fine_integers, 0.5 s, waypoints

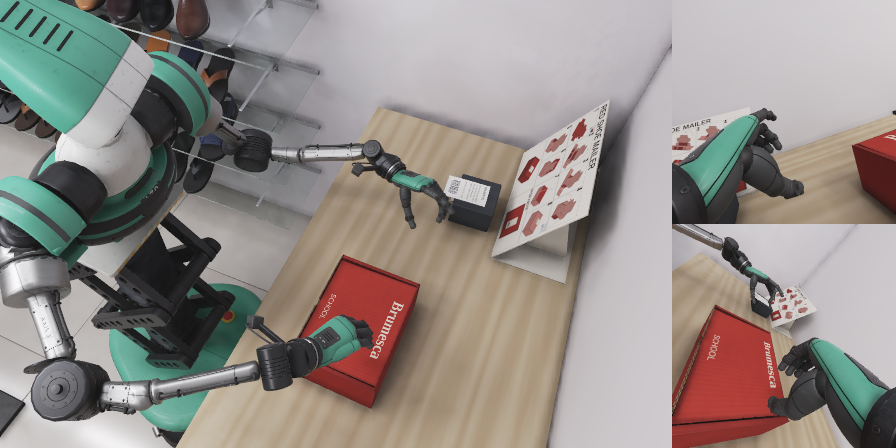R 611 -83 964, 20 27 -94, 38 86 33, 41, tips 15 15 125, 21 71 125, 4 71 125, -12 75 122, -27 77 110. L 653 307 928, 58 -51 -63, -73 0 -68, 83, tips 15 -3 125, 21 -127 110, 4 -75 126, -12 -76 122, -28 -86 110. Base. Camera 774 -507 1952, -25 55 -80, 91 42 1
61125,-8330,96351,6341,28997,4709,4093,1523,1524,12463,2106,7127,12526,413,7109,12518,-1215,7544,12184,-2710,7707,10959,65273,30687,92797,-16976,21149,-12647,8263,1525,-324,12531,2094,-12705,10992,420,-7469,12564,-1249,-7592,12150,-2750,-8553,10967,0,0,0

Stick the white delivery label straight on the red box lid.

61886,-9289,96115,4985,29249,4655,2208,1529,2564,12465,2104,6155,12529,414,6136,12522,-1214,6567,12182,-2717,7147,10959,62212,40835,90369,-15643,17205,-11045,6579,1523,-1829,12480,2093,-12702,10996,420,-6978,12563,-1249,-7000,12150,-2755,-7204,10915,5,2,-1
